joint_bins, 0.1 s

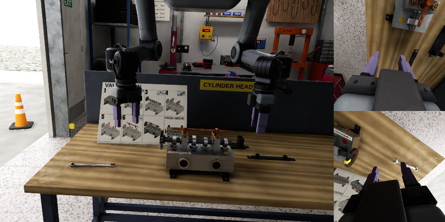R joints -21 -8 17 113 -56 -92 -3, 280 -247 203, 0 0 -100, 65 -76 0, 60. L joints -23 -7 11 114 -62 -92 -41, 266 215 204, 0 0 -100, -100 0 0, 54. Torso joints 698. Base. Camera 1116 -78 495, -96 -3 -28, -5 100 4

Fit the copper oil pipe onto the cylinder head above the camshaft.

128 128 128 128 128 128 128 162 129 126 133 128 128 128 123 163 128 128 128 128
